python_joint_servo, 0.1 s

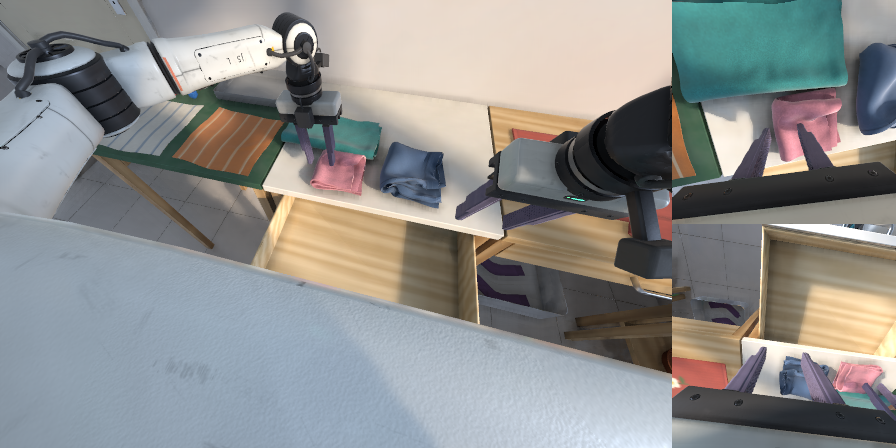R joints 121 49 -108 135 -89 78 -96, 381 -173 964, 29 0 -96, 0 100 0, 64. L joints 83 31 -87 74 -90 83 42, 555 165 845, 0 -12 -99, 0 -99 12, 49. Torso joints 323. Base. Head 14 60. Camera 134 16 1275, 48 12 -87, 25 -97 0
right.servo_j([2.112, 0.858, -1.887, 2.350, -1.548, 1.365, -1.676])
right.gripper.move(0.064)
left.servo_j([1.451, 0.548, -1.518, 1.297, -1.576, 1.455, 0.740])
left.gripper.move(0.049)
torso.move(0.323)
base.move(0.000, 0.000, 0.000)
head.move(0.251, 1.051)

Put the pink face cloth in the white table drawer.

left.servo_j([1.430, 0.542, -1.525, 1.288, -1.591, 1.430, 0.736])
head.move(0.249, 1.049)
